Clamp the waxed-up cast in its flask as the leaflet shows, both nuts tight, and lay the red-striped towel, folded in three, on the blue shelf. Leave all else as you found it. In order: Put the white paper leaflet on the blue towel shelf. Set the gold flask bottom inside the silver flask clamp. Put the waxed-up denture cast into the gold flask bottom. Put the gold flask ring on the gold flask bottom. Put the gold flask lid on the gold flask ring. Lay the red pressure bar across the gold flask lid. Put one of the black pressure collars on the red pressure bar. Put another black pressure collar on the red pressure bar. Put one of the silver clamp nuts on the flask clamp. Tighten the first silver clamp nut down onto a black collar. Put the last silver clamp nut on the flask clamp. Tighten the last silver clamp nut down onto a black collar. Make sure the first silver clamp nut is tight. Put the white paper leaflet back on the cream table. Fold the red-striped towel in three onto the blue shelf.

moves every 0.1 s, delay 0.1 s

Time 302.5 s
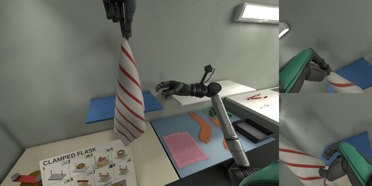C528 R529553357409517463463500593033t515523624i523570625m506571625r490540566l479539560e587595282 L493495344497592539530538412000t514460625i523456623m506451626r490457556l478458551e430496272 E483528

hold
hold
hold
hold
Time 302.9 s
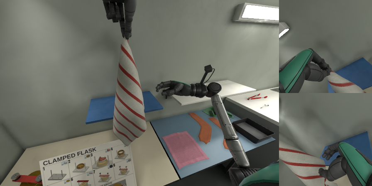C528 R529553356409517463463500593033t515523624i523570625m506571625r490540566l479539560e587595282 L493495344497592539530538412000t514460625i523456623m506451626r490457556l478458551e430496272 E483528

hold
hold
hold
hold
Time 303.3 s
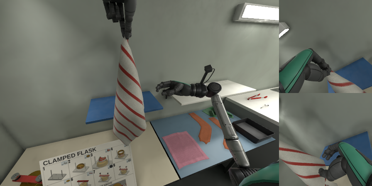C528 R529553357409517463463500593033t515523624i523570625m506571625r490540566l479539560e587595282 L493495344497592539530538412000t514460625i523456623m506451626r490457556l478458551e430496272 E483528

hold
hold
hold
hold
